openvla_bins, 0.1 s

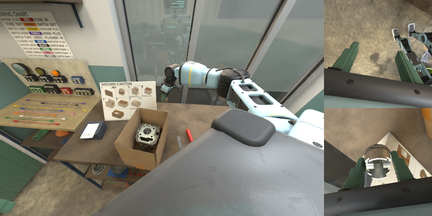R 21 -73 768, -19 65 73, -49 58 -65, 48. L -444 261 279, 2 74 67, 99 -8 6, 70. Base. Head -35 42. Camera 661, 0 -75 -66

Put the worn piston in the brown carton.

124 125 111 129 120 119 101 128 128 128 128 128 128 161 128 128 128 128 128
